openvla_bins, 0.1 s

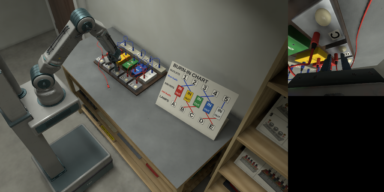R -237 -240 1669, -24 13 96, -91 32 -27, 28. Base. Camera 1164, -1 -66 -75

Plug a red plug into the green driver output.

129 127 120 128 128 128 64 128 128 128
